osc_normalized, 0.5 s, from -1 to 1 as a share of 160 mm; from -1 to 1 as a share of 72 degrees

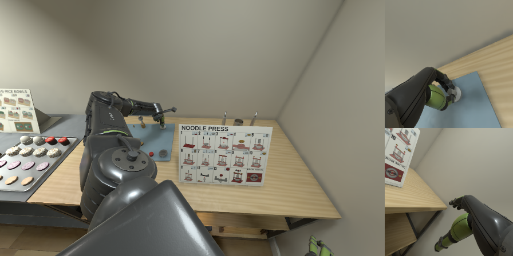R 368 -134 72, 58 0 -81, 81 -1 58, 96, tips 15 -12 123, 21 106 124, 4 106 125, -13 107 122, -28 104 102. L 339 742 46, 0 0 -100, -39 -92 0, 10, tips 15 -33 124, 24 -58 125, 6 -59 125, -10 -40 59, -21 -39 54. Base. Head 51 43. Camera 73 67 648, 46 57 -68, 78 -63 0

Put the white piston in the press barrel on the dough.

[0.000, 0.000, 0.000, 0.000, 0.000, 0.000, -1.00, 0.000, 0.000, 0.000, 0.000, 0.000, 0.000, 0.000, 0.000, 0.000, 0.000, 0.000, 0.000, 0.000, 0.000, 0.000, 0.155, -0.201, 0.336, -0.001, 0.001, -0.053, 1.00, 0.000, -0.015, -0.003, -0.004, 0.006, 0.000, 0.001, 0.008, -0.006, 0.000, -0.006, -0.009, -0.005, -0.012, -0.014, 0.000, 0.000, 0.000, 0.000, 0.000]
